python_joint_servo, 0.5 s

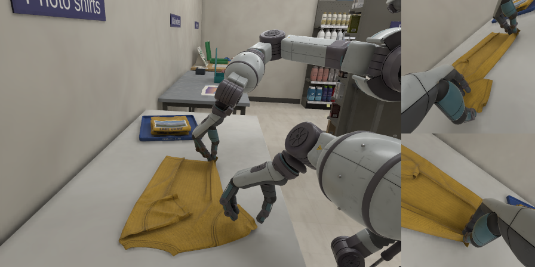R joints 128 47 -116 115 63 -64 80, 677 -154 43, -25 1 -97, 97 -5 -25, 0, tips 20 47 154, 29 59 154, 7 60 154. L joints 92 68 -82 139 36 -68 66, 558 191 49, 2 0 -100, -97 23 -1, 46, tips 21 -24 153, 30 -91 155, 6 -90 155. Torso joints 407. Base. Camera 643 790 494, 7 -93 -36, -100 -9 3
right.servo_j([2.235, 0.818, -2.026, 2.007, 1.099, -1.117, 1.394])
right.gripper.move(0.000)
right.move_thumb(0.020, 0.047, 0.154)
right.move_index(0.029, 0.059, 0.154)
right.move_middle(0.007, 0.060, 0.154)
left.servo_j([1.604, 1.184, -1.431, 2.419, 0.622, -1.183, 1.145])
left.gripper.move(0.046)
left.move_thumb(0.021, -0.024, 0.153)
left.move_index(0.030, -0.091, 0.155)
left.move_middle(0.006, -0.090, 0.155)
torso.move(0.407)
base.move(0.000, 0.000, 0.000)

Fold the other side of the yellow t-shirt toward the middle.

right.servo_j([2.233, 0.817, -2.027, 2.007, 1.098, -1.116, 1.394])
right.move_thumb(0.025, 0.081, 0.139)
right.move_index(0.029, 0.040, 0.145)
right.move_middle(0.007, 0.050, 0.148)
left.servo_j([1.587, 1.144, -1.467, 2.376, 0.571, -1.164, 1.161])
left.gripper.move(0.042)
left.move_thumb(0.021, -0.027, 0.153)
left.move_index(0.030, -0.089, 0.155)
left.move_middle(0.006, -0.089, 0.155)
